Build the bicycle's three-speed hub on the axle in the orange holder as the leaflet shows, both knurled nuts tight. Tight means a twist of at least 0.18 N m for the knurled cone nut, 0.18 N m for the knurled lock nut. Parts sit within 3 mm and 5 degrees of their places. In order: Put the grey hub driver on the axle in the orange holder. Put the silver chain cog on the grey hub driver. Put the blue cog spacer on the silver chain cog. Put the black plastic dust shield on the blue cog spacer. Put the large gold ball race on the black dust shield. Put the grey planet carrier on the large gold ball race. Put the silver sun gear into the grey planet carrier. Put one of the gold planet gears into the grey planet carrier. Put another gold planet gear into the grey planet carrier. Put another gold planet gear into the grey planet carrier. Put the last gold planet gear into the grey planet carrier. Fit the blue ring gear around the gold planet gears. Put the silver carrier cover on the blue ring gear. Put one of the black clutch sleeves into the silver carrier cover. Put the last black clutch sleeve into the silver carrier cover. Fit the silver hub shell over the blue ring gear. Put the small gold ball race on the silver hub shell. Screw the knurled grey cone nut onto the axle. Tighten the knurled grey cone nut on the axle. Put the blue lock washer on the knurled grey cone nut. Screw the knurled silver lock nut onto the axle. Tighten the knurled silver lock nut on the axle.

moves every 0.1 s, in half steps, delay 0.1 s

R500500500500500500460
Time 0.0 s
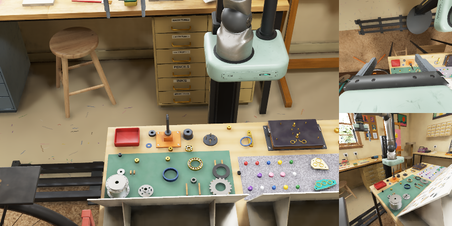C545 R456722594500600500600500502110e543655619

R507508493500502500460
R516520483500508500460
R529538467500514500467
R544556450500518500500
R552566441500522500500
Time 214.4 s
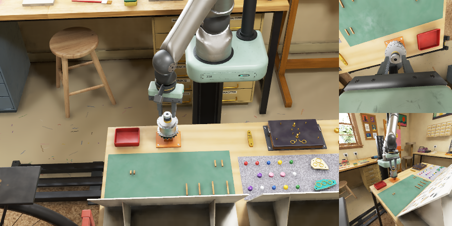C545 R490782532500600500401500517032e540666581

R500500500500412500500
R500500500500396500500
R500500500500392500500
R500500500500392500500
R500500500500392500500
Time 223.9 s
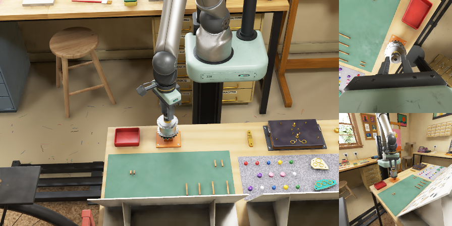C545 R490782532500600501442500581032e510663595

R500500500498478500468
R500500500498490500500
R500500502500498500500
hold
R500500500500526500500
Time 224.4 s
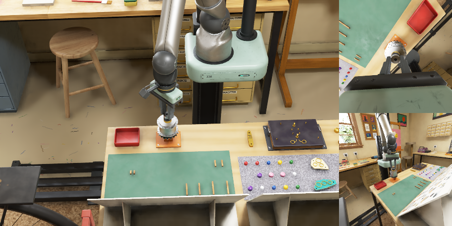C545 R490782532500600500430500571025e509663596

R500500500500570500500
R500500500500602500500
R500502500500610500500
R500500500500610500500
R500500500500610500500
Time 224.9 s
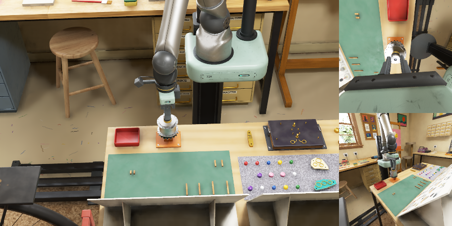C545 R490782532500600500501500600025e513662595

R500500500500610500500
R500500500500610500500
R500500500500610500500
R500500500500610500500
R500500500500610500500
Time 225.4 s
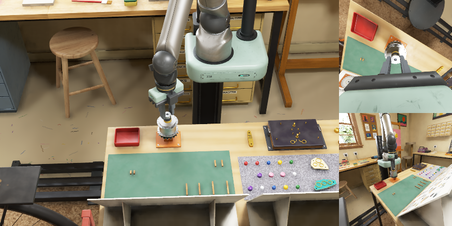C545 R490782532500600500588500548025e518662592

R500500500500610500500
R500502500500610500500
R500502500500610500500
R500502500500610500500
R500500500500610500500
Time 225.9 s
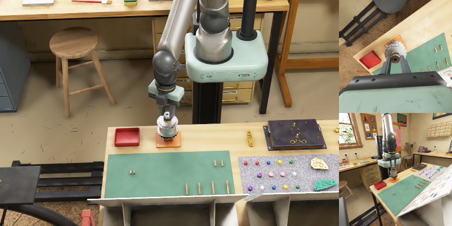C545 R490782532500600500585500447025e523662590

R500500500500610500500
R500500500500610500500
R500500500500610500500
R500502500500610500500
R500502500500608500500
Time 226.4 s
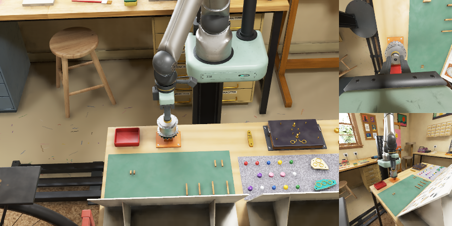C545 R490782532500600500495500400025e528663587

R500502500500610500500
R500500500500600500500
R500500500500578500500
R500500500500556500500
R500500500500538500500
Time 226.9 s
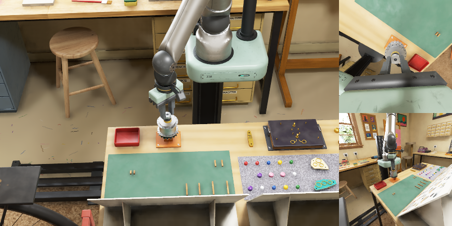C545 R490782532500600500422500437025e534664584

R500500500500524500500
R500500500500512500500
hold
hold
R500500500500520500500
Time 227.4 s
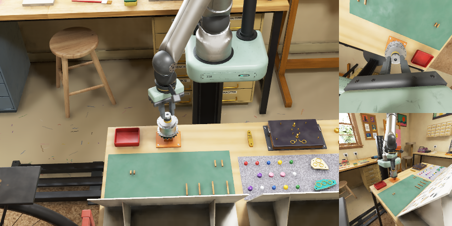C545 R490782532500600500411500454024e535664583

R500500500500540500500
R500500500500540500500
R500500500500532500500
R500500500500524500500
R500500500500518500500
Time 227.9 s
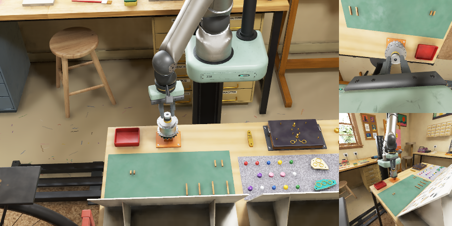C545 R490782532500600500402500480024e537665582

hold
hold
hold
R500502500500522500500
R500502500500542500500
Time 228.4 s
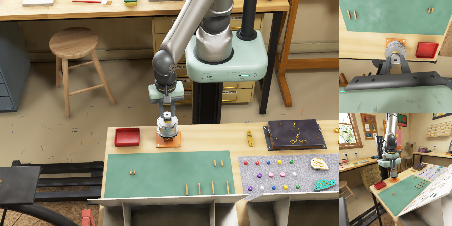C545 R490782532500600500401500487025e538665582

R500500500502542500500
R500500500500532500500
R500500500500522500500
R500500502500514500500
R500500500500508500500
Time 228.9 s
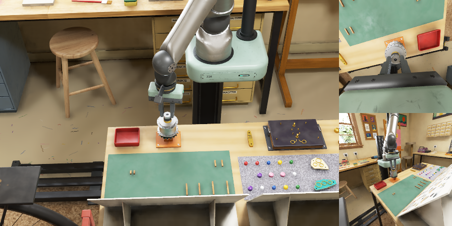C545 R490782532500600500401500517024e540666580

hold
hold
R500500500500502500510
hold
hold
hold
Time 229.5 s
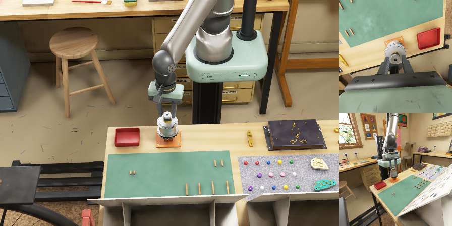C545 R490782532500600500402500519034e541666580

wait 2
R500484500
R502464500500500500526
R515442499
R532430494
R557440489
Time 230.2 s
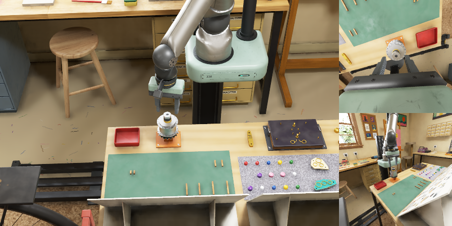C545 R491775532500600500402500520060e542663585

R576458484
R587470482
R587474484
R576480486
R561484489
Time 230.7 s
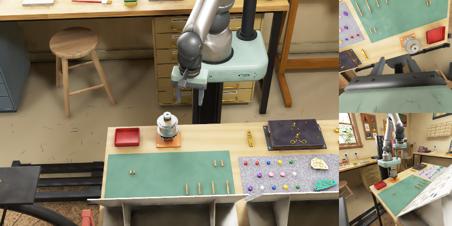C545 R512763528500600500402500520060e546659598

R542490492
R525492495
R511496498
hold
hold
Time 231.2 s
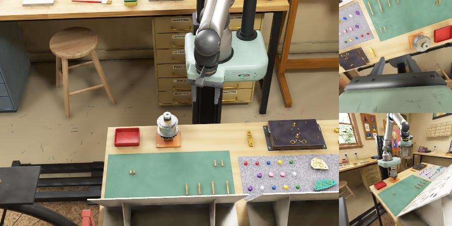C545 R522760526500600500402500520060e548658601

hold
hold
hold
hold
hold
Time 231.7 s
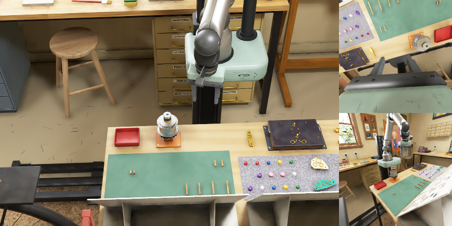C545 R522760526500600500402500520060e548658601

hold
hold
hold
hold
hold
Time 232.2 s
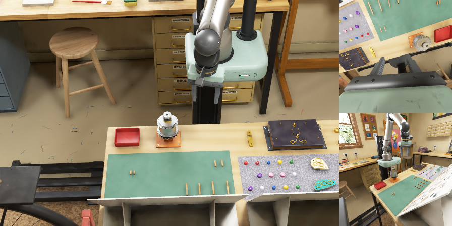C545 R522760526500600500402500520060e548658601

done
